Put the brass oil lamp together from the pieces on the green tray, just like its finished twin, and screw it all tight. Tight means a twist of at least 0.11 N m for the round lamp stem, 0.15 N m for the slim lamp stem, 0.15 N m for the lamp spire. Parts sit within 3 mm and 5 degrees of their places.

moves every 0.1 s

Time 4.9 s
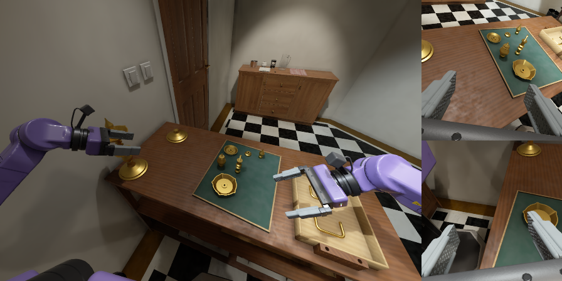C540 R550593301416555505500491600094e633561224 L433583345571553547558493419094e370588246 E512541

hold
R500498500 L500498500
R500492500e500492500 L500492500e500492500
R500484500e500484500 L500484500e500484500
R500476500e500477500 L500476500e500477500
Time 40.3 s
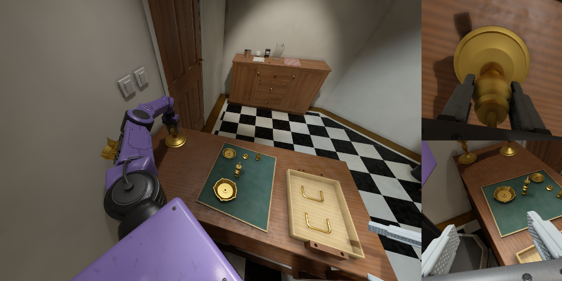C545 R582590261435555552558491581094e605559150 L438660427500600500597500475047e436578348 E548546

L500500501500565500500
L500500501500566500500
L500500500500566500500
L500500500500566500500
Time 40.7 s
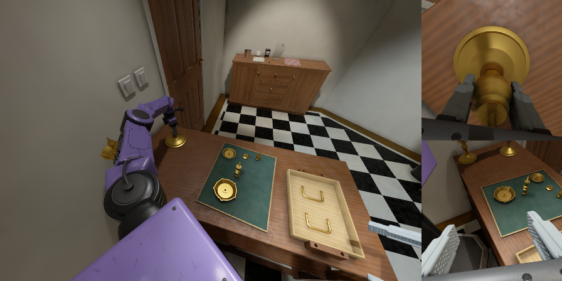C545 R582590261435555552558491581094e605559149 L438660427500600500554500416047e435578347 E548546

L500500500500565500500
L500500500500565500500
L500500500500565500500
L500500500500565500500
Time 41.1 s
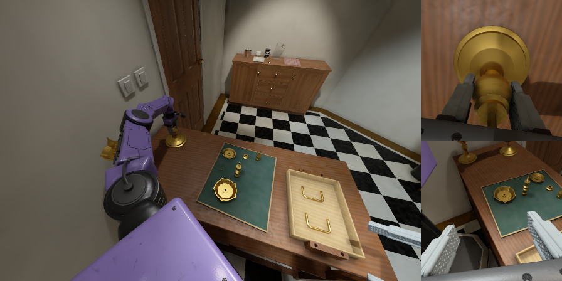C545 R582590261435555552558491581094e605559149 L438660427500600500464500407047e435578347 E548546

L500500500500553500500
L500500500500531500500
hold
hold
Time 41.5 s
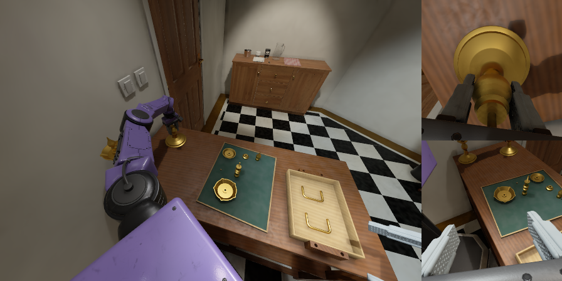C545 R582590261435555552558491581094e605559149 L438660427500600500432500426047e435578347 E548546

hold
L500500500500500500514
L500500500500500500511
L500500500500496500500
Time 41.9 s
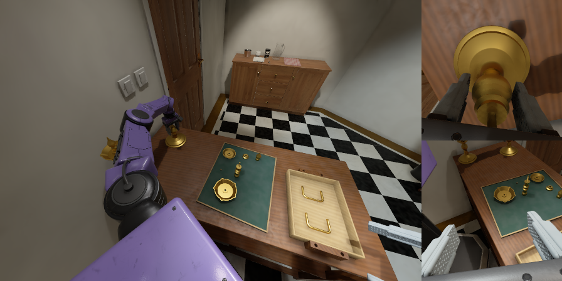C545 R582590261435555552558491581094e605559149 L438660427500600500433500426058e435578347 E548546

L500500500500476500500
L500500500500455500500
L500500499500440500500
L500500499500436500500
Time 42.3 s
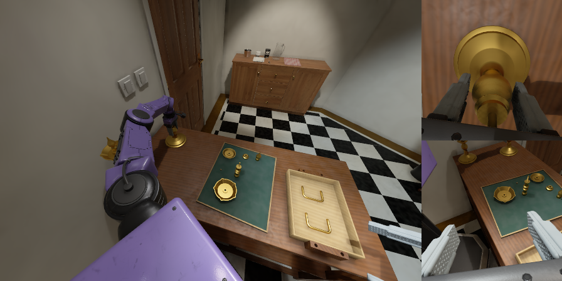C545 R582590261435555552558491581094e605559149 L438660427500600500483500401058e436578347 E548546

L500500500500435500500
L500499500500434500500
L501500500500434500500
L501500500501435500500
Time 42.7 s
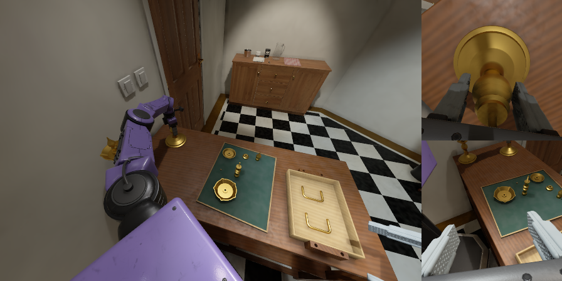C545 R582590261435555552558491581094e605559149 L438660427500600499562500422058e436578347 E548546

L500500500501435500500
L500499500500435500500
L500499500500435500500
L500500500500435500500e499503499
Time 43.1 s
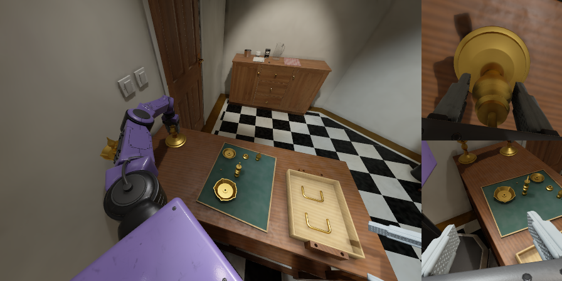C545 R582590261435555552558491581094e605559149 L438660427500600500599500483058e436578347 E548546

L500500500500435500500
L500500500500434500500
L500500500500434500500
L500500500500435500500
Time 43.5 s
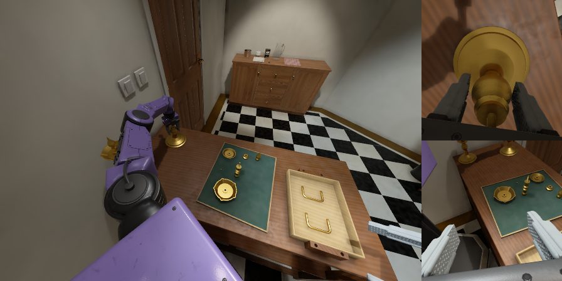C545 R582590261435555552558491581094e605559149 L438661427500600500571500570058e436579347 E548546

L500500500500435500500
L500500500500435500500
L500500500500435500500
L500500499500435500500
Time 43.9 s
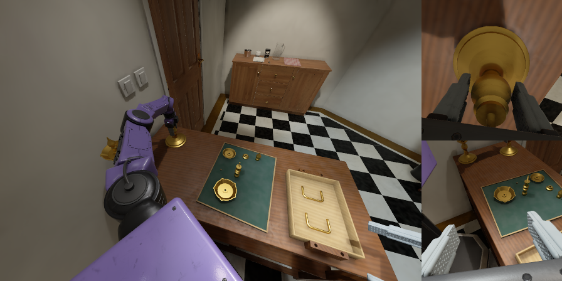C545 R582590261435555552558491581094e605559149 L438661427500600500496500600058e435579347 E548546

L500499499500434500500
L500499500500434500500
L500499500500435500500
L500500500499439500500
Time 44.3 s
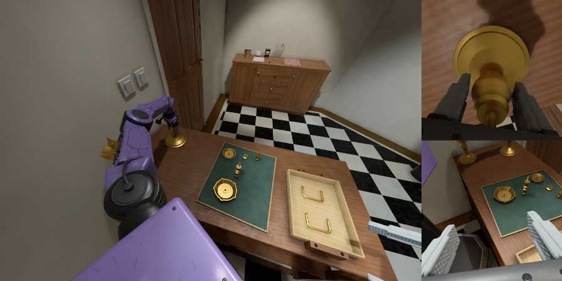C545 R582590261435555552558491581094e605559149 L438660427500600500423500564058e435578347 E548546

L500500500499458500500
L500500500500480500500
hold
hold
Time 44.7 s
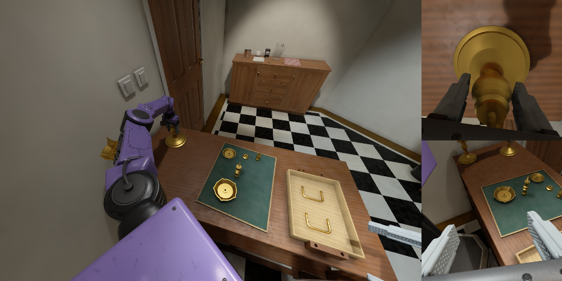C545 R582590261435555552558491581094e605559149 L438660427500600500409500541058e435578347 E548546

hold
L500500499500500500497
hold
L500500500500500500497
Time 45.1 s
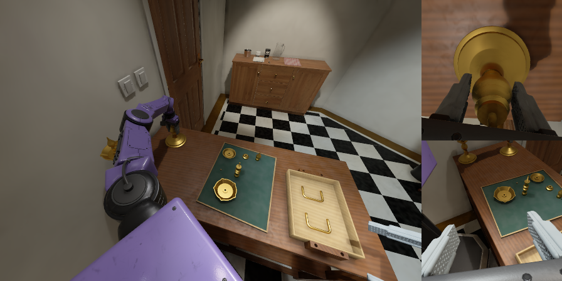C545 R582590261435555552558491581094e605559149 L438661427500600500409500541052e435578347 E548546

hold
L500500500500500500497
hold
L500500500500500500497
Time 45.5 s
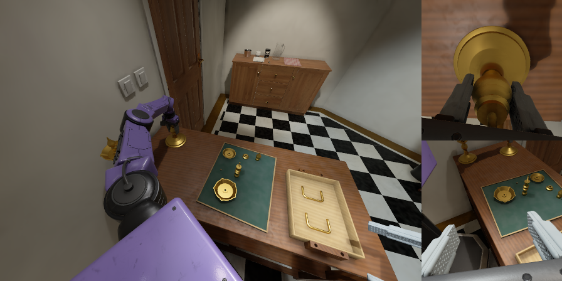C545 R582590261435555552558491581094e605559149 L438661427500600500409500541047e435578347 E548546

hold
L500500500500500500497
hold
L500500500500504500500
L500500500500523500500
